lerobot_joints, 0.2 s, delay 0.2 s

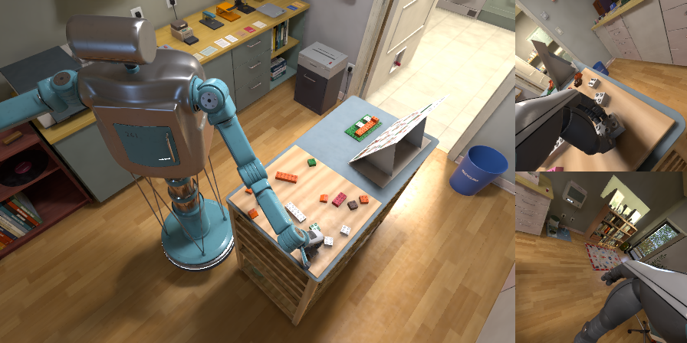R joints 78 55 -36 109 67 -105 38, 476 -318 442, 0 0 -100, 100 0 0, 96, tips 15 -12 123, 21 106 124, 4 106 125. L joints 25 25 23 63 -24 -100 98, 342 612 25, 0 0 -100, 67 -74 0, 28, tips 15 -24 125, 24 -67 126, 7 -68 126. Torso joints 432. Base. Camera 809 461 1099, -60 -6 -80, -9 100 -1
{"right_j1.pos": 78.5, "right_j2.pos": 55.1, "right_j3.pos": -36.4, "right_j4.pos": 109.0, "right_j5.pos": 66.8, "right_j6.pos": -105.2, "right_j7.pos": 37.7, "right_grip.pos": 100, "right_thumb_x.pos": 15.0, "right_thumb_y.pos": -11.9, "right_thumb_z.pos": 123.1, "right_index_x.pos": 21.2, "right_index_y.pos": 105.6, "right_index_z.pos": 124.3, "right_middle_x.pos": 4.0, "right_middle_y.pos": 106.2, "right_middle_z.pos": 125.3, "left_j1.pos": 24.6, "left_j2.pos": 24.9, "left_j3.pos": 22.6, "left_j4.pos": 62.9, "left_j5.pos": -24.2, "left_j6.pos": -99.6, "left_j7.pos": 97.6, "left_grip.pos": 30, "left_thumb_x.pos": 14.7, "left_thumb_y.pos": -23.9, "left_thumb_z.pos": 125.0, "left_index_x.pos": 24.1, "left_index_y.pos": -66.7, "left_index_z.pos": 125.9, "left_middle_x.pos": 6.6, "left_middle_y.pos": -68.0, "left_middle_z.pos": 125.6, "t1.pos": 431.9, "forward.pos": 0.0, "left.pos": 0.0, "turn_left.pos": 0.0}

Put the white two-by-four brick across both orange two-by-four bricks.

{"right_j1.pos": 78.6, "right_j2.pos": 55.1, "right_j3.pos": -36.4, "right_j4.pos": 109.0, "right_j5.pos": 66.8, "right_j6.pos": -105.3, "right_j7.pos": 37.7, "right_grip.pos": 100, "right_thumb_x.pos": 15.0, "right_thumb_y.pos": -11.9, "right_thumb_z.pos": 123.1, "right_index_x.pos": 21.2, "right_index_y.pos": 105.6, "right_index_z.pos": 124.3, "right_middle_x.pos": 4.0, "right_middle_y.pos": 106.1, "right_middle_z.pos": 125.3, "left_j1.pos": 24.3, "left_j2.pos": 25.3, "left_j3.pos": 22.3, "left_j4.pos": 64.4, "left_j5.pos": -23.6, "left_j6.pos": -101.0, "left_j7.pos": 97.1, "left_grip.pos": 13, "left_thumb_x.pos": 16.0, "left_thumb_y.pos": -35.1, "left_thumb_z.pos": 122.6, "left_index_x.pos": 23.1, "left_index_y.pos": -61.2, "left_index_z.pos": 124.5, "left_middle_x.pos": 6.6, "left_middle_y.pos": -65.9, "left_middle_z.pos": 124.7, "t1.pos": 431.4, "forward.pos": 0.0, "left.pos": 0.0, "turn_left.pos": 0.0}
